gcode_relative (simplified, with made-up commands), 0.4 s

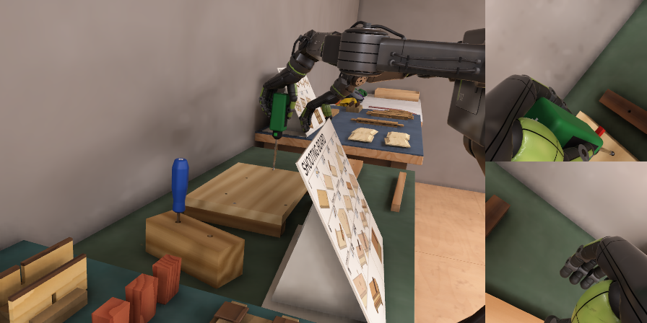R 435 -401 146, 0 -1 -100, 98 -22 1, 47, tips 15 15 124, 21 78 125, 4 78 125, -12 78 122, -28 80 109. L 538 -186 221, -1 -1 -100, -86 51 0, 33, tips 26 -23 124, 18 -73 126, 4 -69 124, -12 -64 120, -28 -66 109. Base. Camera 414 1060 408, 17 -95 -26, -98 -19 7

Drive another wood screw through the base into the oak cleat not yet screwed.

T1 G91 G1 X0.0 Y0.0 Z0.0 A0.0 B0.0 C0.0 S47.8
T2 G91 G1 X0.1 Y-0.5 Z-2.0 A0.0 B0.0 C0.0 S17.6
